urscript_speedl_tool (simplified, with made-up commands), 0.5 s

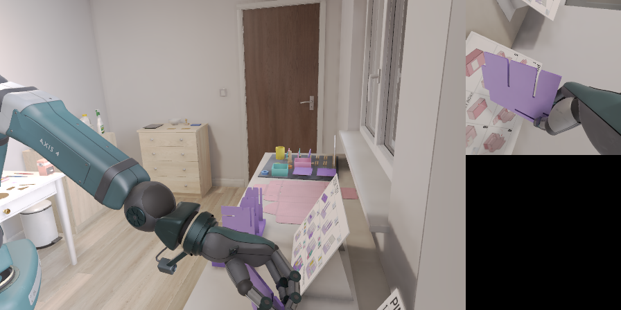R 47 320 352, 41 53 -74, 88 -3 47, 0, tips 15 40 124, 21 55 124, 4 53 125. Base. Camera 669, -1 28 96, 100 5 0

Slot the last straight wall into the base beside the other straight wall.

speedl(in_tool([0.113, 0.149, -0.135, -0.29, 0.03, -0.17]), a=5)
rq_move(255)
set_thumb([-0.002, -0.006, 0.004])
set_index([0.001, 0.002, 0.002])
set_middle([0.000, 0.000, 0.000])
set_base([0.000, 0.000, 0.000])
